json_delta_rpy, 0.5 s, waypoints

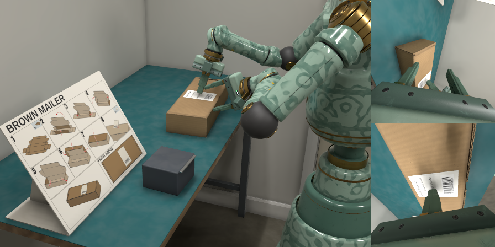R 546 -125 99, 25 25 -93, -96 -4 -27, 0. L 452 48 146, 89 -18 -43, 42 -9 90, 69. Base. Camera 125 1339 688, 28 -86 -43, -95 -31 1

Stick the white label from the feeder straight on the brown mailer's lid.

{"right": {"position": {"x": -31.0, "y": -1.8, "z": -16.0}, "rotation": {"roll": 0.5, "pitch": 0.2, "yaw": 0.0}}, "left": {"position": {"x": -0.8, "y": 0.4, "z": 0.3}}, "base": {"forward": 0.2, "left": 0.0, "turn_left": 0.0}}
